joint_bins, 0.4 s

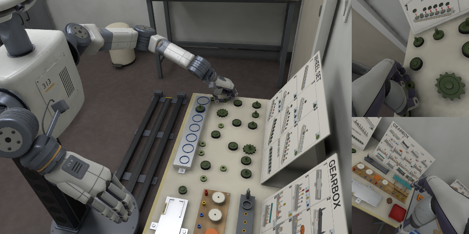R joints 4 112 17 119 98 -65 37, 460 -362 336, 0 0 -100, 100 0 0, 96, tips 15 -12 123, 21 106 124, 4 106 125, -13 107 122, -28 104 102. L joints 45 58 -57 94 33 -69 68, 598 396 -4, 0 0 -100, -87 -50 0, 8, tips 18 -30 106, 18 -63 107, 6 -43 71, -10 -40 63, -21 -39 57. Torso joints 655. Base. Camera 747 -654 872, -26 70 -67, 96 26 -9

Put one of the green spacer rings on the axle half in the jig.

129 128 128 128 128 128 128 255 128 128 128 128 128 128 128 128 128 128 128 128 128 128 128 132 133 134 158 130 96 143 0 128 127 128 128 130 127 128 128 125 128 128 126 128 128 126 128 128 128 128
